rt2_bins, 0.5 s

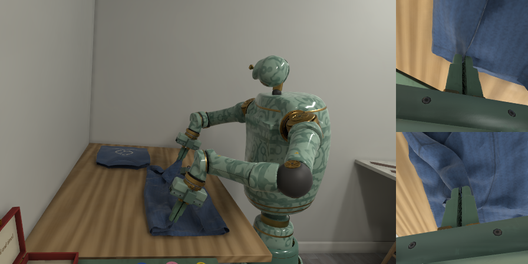R 425 -200 905, 34 0 -94, -94 -3 -34, 3. L 500 272 854, 39 -1 -92, -92 0 -39, 3. Base. Camera 643 1172 1319, -20 -96 -19, -98 18 11

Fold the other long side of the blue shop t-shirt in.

0 113 127 105 129 119 121 255 123 128 121 128 120 128 253 128 128 128
